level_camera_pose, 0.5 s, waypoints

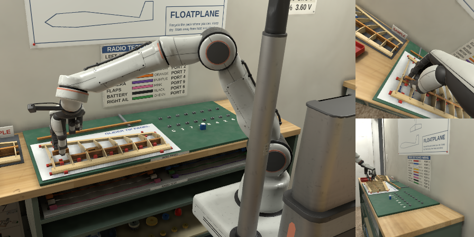R -369 592 1088, -6 100 2, -42 -4 91, 6, tips 21 51 177, 34 77 179, 9 78 178, -15 59 84, -31 58 76. Camera 669, 2 40 92, 100 -4 0
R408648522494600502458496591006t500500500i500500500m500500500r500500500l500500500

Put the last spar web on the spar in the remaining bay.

R408649522495600501457497590000t501507498i499497499m500497499r501500500l501500500
